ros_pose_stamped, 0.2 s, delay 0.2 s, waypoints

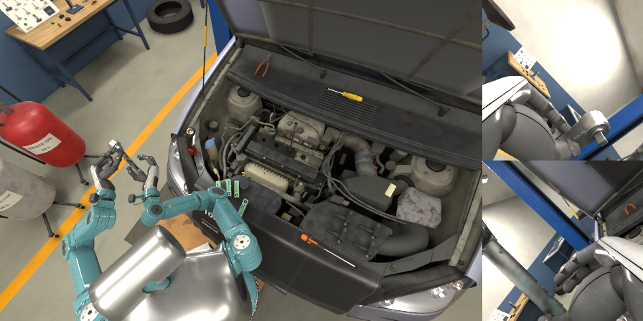R 522 31 1254, 84 54 0, 54 -84 0, 42, tips 15 17 124, 22 74 125, 4 74 126. L 513 47 1360, 59 -80 10, -81 -59 0, 3, tips 14 -34 124, 16 -59 125, 7 -45 63. Base. Camera -33 -241 2006, 46 -13 -88, -38 -92 -7
right_pose: {position: {x: 0.5220, y: 0.0307, z: 1.2536}, orientation: {x: -0.677, y: -0.201, z: -0.679, w: 0.201}}
right_gripper: {position: 0.0421}
right_thumb: {thumb_x: 0.0152, thumb_y: 0.0167, thumb_z: 0.1243}
right_index: {index_x: 0.0216, index_y: 0.0737, index_z: 0.1254}
right_middle: {middle_x: 0.0040, middle_y: 0.0739, middle_z: 0.1255}
left_pose: {position: {x: 0.5134, y: 0.0469, z: 1.3597}, orientation: {x: 0.598, y: -0.302, z: 0.662, w: 0.336}}
left_gripper: {position: 0.0027}
left_thumb: {thumb_x: 0.0139, thumb_y: -0.0339, thumb_z: 0.1236}
left_index: {index_x: 0.0157, index_y: -0.0586, index_z: 0.1252}
left_middle: {middle_x: 0.0067, middle_y: -0.0446, middle_z: 0.0629}
base: {forward: 0.0000, left: 0.0000, turn_left: 0.000}

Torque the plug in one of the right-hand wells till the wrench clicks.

right_pose: {position: {x: 0.5219, y: 0.0301, z: 1.2542}, orientation: {x: -0.677, y: -0.201, z: -0.679, w: 0.201}}
right_gripper: {position: 0.0507}
right_thumb: {thumb_x: 0.0152, thumb_y: 0.0142, thumb_z: 0.1243}
right_index: {index_x: 0.0208, index_y: 0.0790, index_z: 0.1253}
right_middle: {middle_x: 0.0041, middle_y: 0.0790, middle_z: 0.1254}
left_pose: {position: {x: 0.5127, y: 0.0468, z: 1.3614}, orientation: {x: 0.597, y: -0.303, z: 0.663, w: 0.336}}
left_gripper: {position: 0.0000}
left_thumb: {thumb_x: 0.0207, thumb_y: -0.0708, thumb_z: 0.1042}
left_index: {index_x: 0.0243, index_y: -0.0208, index_z: 0.1022}
left_middle: {middle_x: 0.0067, middle_y: -0.0447, middle_z: 0.0628}
base: {forward: 0.0002, left: 0.0001, turn_left: 0.001}
